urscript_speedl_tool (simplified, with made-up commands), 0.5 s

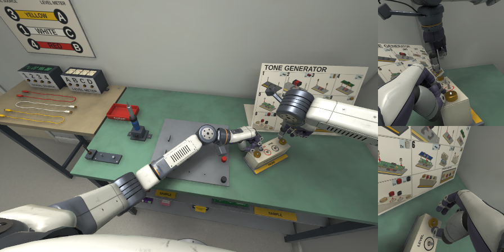R 376 485 369, 0 100 0, 93 0 37, 34, tips 15 22 124, 24 71 125, 6 72 125, -10 41 66, -21 39 58. L 274 527 330, 71 66 -24, -70 62 -36, 0, tips 21 -44 80, 17 -52 126, 7 -44 74, -10 -40 66, -22 -39 60. Base. Camera 1445, 0 76 65, 100 0 0

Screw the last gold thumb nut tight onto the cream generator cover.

right: speedl(in_tool([0.000, 0.001, -0.001, 0.00, 0.00, -0.69]), a=5)
right: rq_move(163)
right: set_thumb([0.000, 0.000, 0.000])
right: set_index([0.000, 0.000, 0.000])
right: set_middle([0.000, 0.000, 0.000])
right: set_ring([0.000, 0.000, 0.000])
right: set_little([-0.001, 0.000, 0.003])
left: speedl(in_tool([0.000, 0.002, 0.001, 0.00, 0.00, 0.00]), a=5)
left: rq_move(255)
left: set_thumb([0.000, 0.000, 0.000])
left: set_index([0.000, 0.004, -0.002])
left: set_middle([0.000, 0.000, 0.000])
left: set_ring([0.000, 0.000, 0.000])
left: set_little([0.000, 0.000, 0.000])
set_base([0.000, 0.000, 0.000])
